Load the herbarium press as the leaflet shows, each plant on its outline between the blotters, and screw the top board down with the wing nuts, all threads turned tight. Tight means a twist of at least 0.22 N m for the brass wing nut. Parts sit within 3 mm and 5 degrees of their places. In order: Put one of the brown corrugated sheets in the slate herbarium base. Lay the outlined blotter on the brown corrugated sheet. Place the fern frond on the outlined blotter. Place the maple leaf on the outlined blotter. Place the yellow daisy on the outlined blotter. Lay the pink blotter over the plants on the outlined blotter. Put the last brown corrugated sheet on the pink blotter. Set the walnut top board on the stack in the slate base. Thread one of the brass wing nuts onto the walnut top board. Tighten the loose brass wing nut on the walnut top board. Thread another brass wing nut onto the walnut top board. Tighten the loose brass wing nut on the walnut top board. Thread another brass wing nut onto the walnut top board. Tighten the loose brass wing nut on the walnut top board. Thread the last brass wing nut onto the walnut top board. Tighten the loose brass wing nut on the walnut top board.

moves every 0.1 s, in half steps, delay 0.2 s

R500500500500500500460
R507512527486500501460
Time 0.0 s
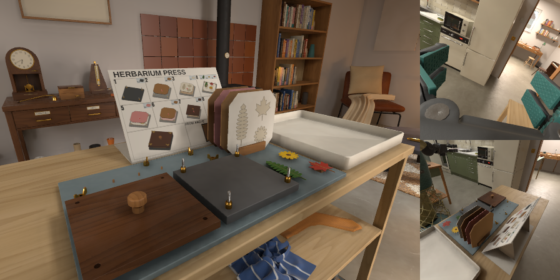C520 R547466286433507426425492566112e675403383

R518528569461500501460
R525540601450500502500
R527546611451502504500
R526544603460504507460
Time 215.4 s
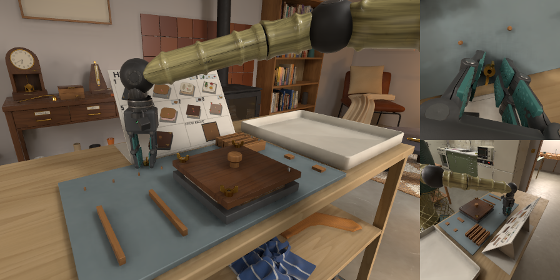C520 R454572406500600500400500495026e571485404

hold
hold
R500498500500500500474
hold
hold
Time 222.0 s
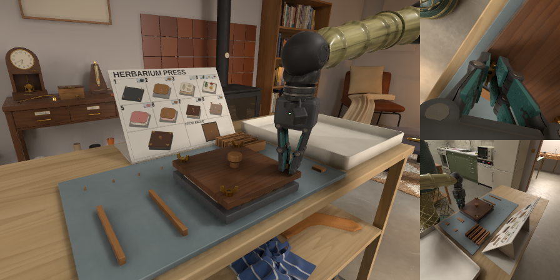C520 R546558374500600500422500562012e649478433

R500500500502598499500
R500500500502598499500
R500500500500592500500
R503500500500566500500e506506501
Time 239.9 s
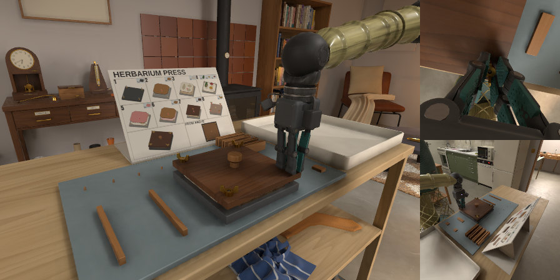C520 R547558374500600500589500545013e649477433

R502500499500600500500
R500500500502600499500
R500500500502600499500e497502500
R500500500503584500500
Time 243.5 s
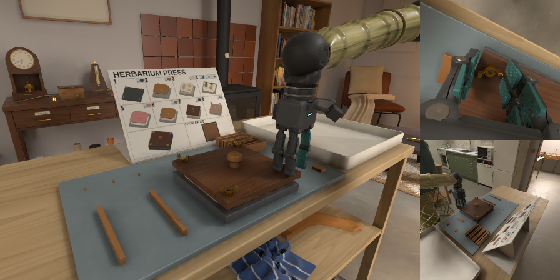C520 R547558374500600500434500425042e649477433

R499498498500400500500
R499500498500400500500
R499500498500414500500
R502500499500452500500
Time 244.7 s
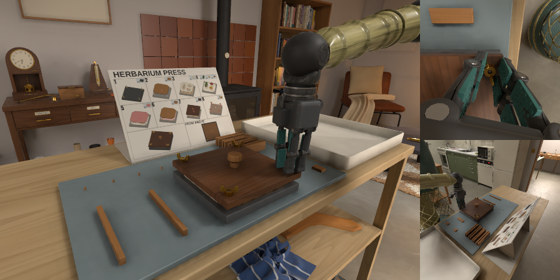C520 R547558374500600500529500404017e648477433

R500500500500588500500
R500500500501600502500e499504498
R500500500503600500500
R500500500500600500500
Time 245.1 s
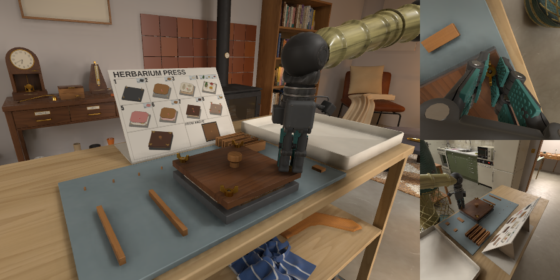C520 R547558374500600500476500403015e648476433

R500498500500600500500
R502498499500602500500e503504500
R502498499500600500500
R502500499500600500500
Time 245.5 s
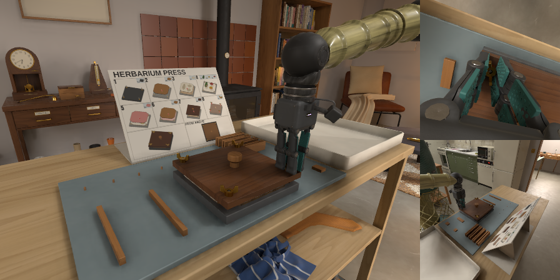C520 R546558374500600500415500447015e649476433

R499500498502600499500e496502501
R499500498502600499500
R500500500500602500500
R502498499501602502500
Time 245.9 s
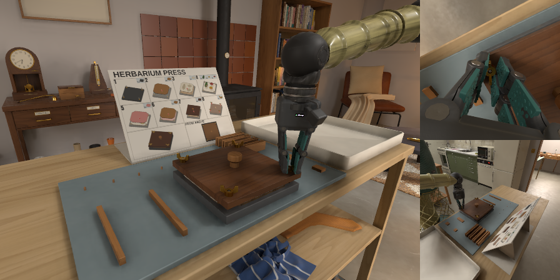C520 R546558374501600500402501521015e648477433

R502498499501602502500e502502499
R499500498500600500500
R499500498500600500500e497506500
R499500498500600500500
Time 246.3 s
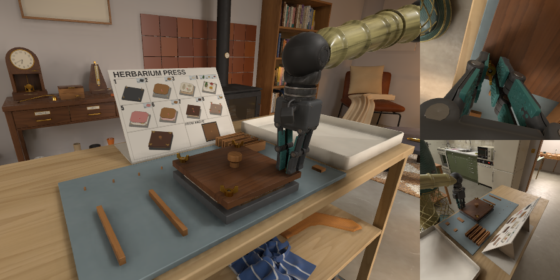C520 R547558374500600500445500584015e649477433

R500500500500600500500
R500498500502602499500
R500498500503602500500e500502500
R500498500501600502500
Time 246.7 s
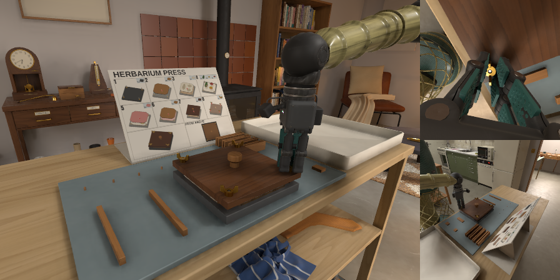C520 R547558374500600500519500598015e649477433

R500500500500600500500
R500500500500602500500e500502500
R502500499502600499500
R502500499502600499500
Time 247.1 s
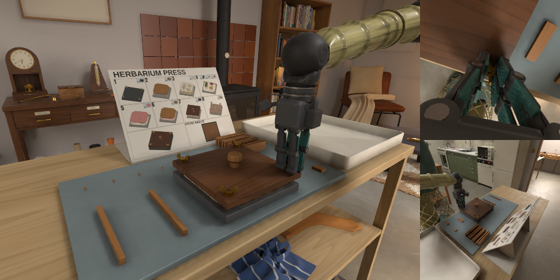C520 R546558374500600500582500557015e649477433

R500500497501602502500e500504500
R502500499501600502500
R500500500500602500500
R499498498500600500500
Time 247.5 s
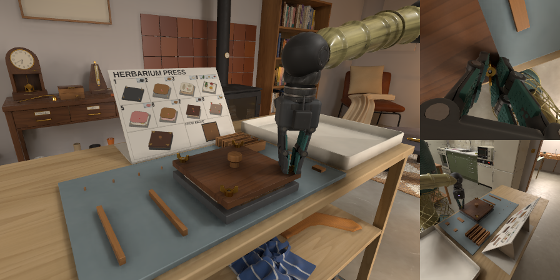C520 R547558374500600500599500483015e649477433

R500498497500574500500e500504500
R499498498500532500500
hold
hold
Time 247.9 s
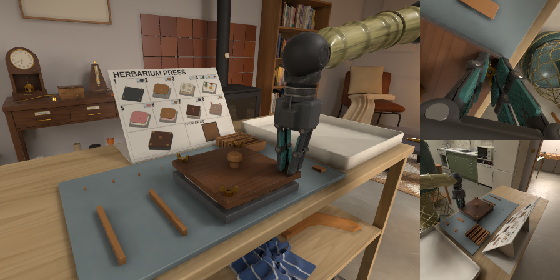C520 R547558374500600500570500429015e649478433

hold
R500500500500494500527
R500500500500458500500
R500498500500418500500
R500498497500402500500
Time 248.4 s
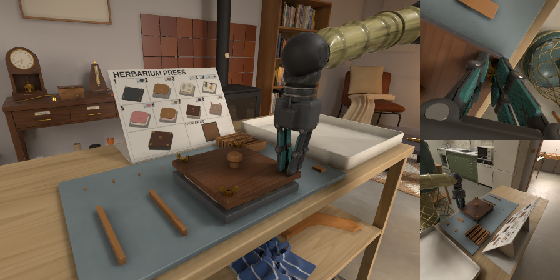C520 R547558374500600500574500433021e649478433

R500500497500398500500e500504500
R499500498500398500500
R500500500500398500500
R500498500500400500500
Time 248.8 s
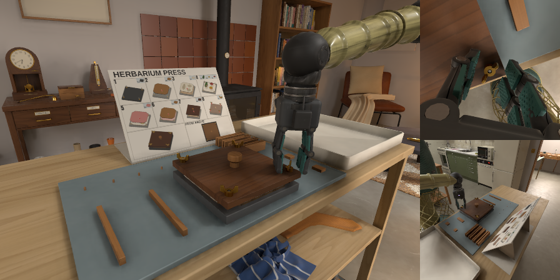C520 R547558374500600500600500501042e649477433

R500500497499398498500e501504502
R500500497499400498500
R500500500500398500500
R500498500500398500500
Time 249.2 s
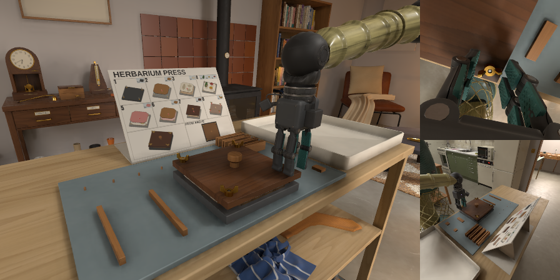C520 R547558374501600500570500571042e649477433

R500498497500400500500e500504500
R499500498500400500500
R500500500500406500500
R500498500500442500500
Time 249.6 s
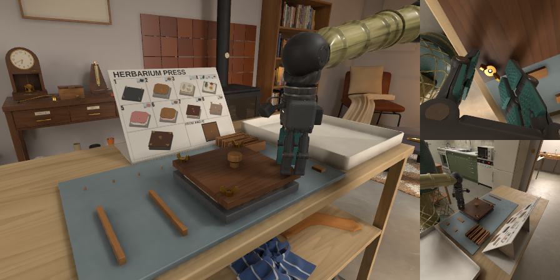C520 R547558374500600500500500600042e649477433

hold
R499500498500498500500
hold
R500500500500500500472
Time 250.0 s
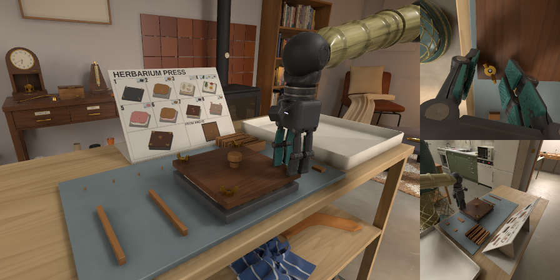C520 R547558374500600500465500594042e649477433

R502500499500504500500
R502498499500510500500
R499498498500520500500
R499498498500534500500
R500500500500548500500
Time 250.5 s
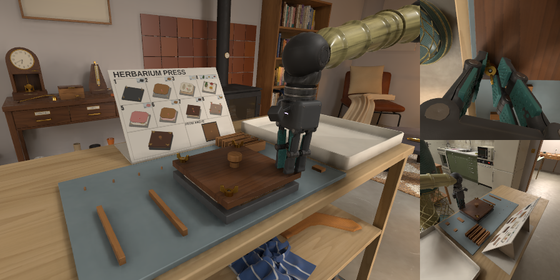C520 R547558374500600500468500595016e649477433

R500500500500560500500e500506500
R500500500500566500500
R500500500500566500500
R500500500502558499500
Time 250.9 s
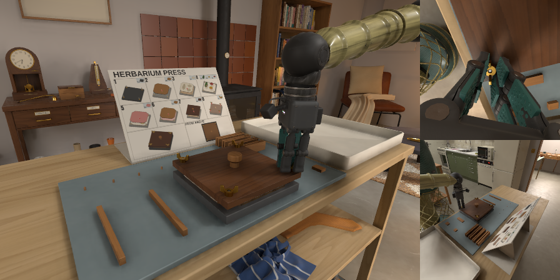C520 R547558374500600500503500600015e649477433

R500500500502552499500
R498500501501552502500e503504500
R500500500501550502506
R500500500500536500500
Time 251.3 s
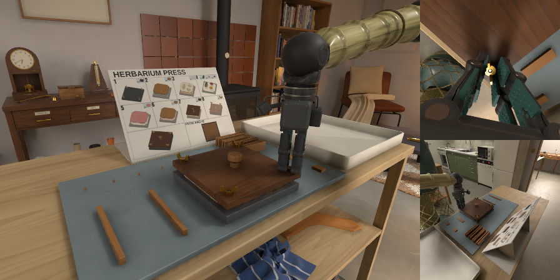C520 R547558374501600500546500589017e648477433

R500500500500524500500
R500500500502520499500
R500500500500496500500
hold
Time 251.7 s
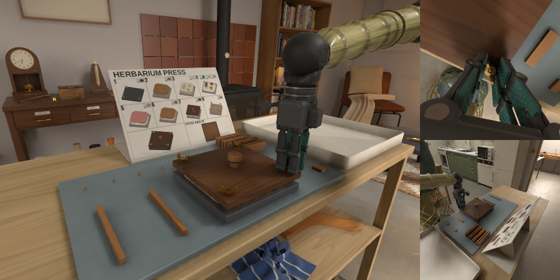C520 R547558374500600500568500573019e649477433

hold
hold
hold
R502500499500502500524
hold
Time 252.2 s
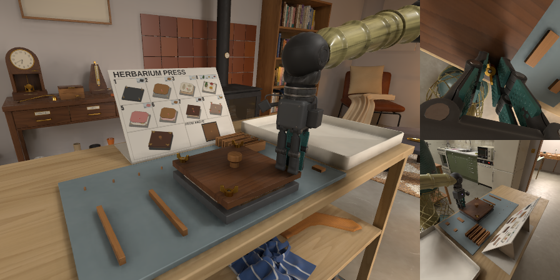C520 R547558374500600500567500574017e649477433

hold
R499498498
R499494498
R499472498
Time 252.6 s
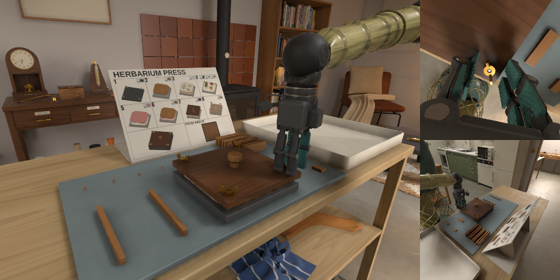C520 R547558374500600499567501574042e649477433

R499446498
R500432497
R502428496501500502500
R504422495505500506500
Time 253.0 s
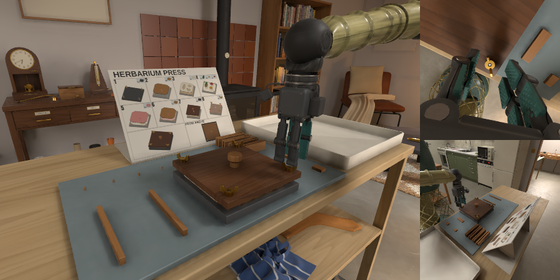C520 R547550374500600499567501574042e650475433

R506414495507500510500e519482496
R510410493507500510500e522480496
R508416494506500508500e520480497
R504448495504500505500
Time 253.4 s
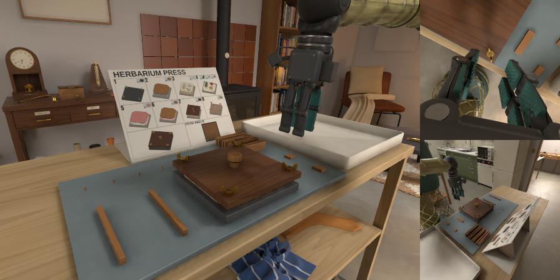C520 R548532373494600503567502574042e654470432

R500484497
hold
hold
hold
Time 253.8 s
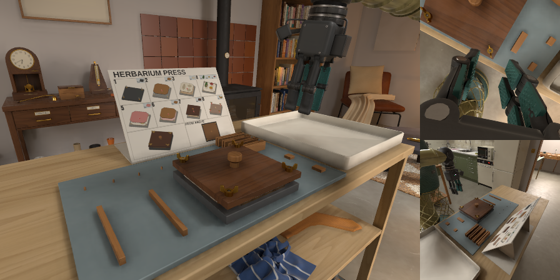C520 R549523372491599505567502574042e657467432

hold
hold
hold
hold
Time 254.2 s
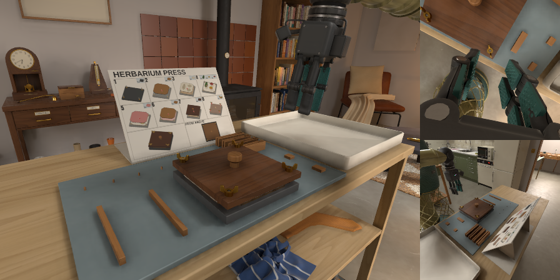C520 R549523372491599505567502574042e657467432

hold
hold
hold
hold
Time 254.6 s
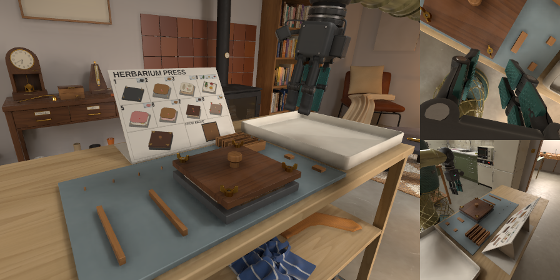C520 R549523372491599505567502574042e657467432

hold
hold
hold
hold
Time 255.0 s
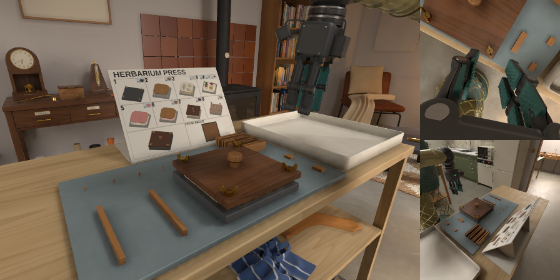C520 R549523372491599505567502574042e657467432

done
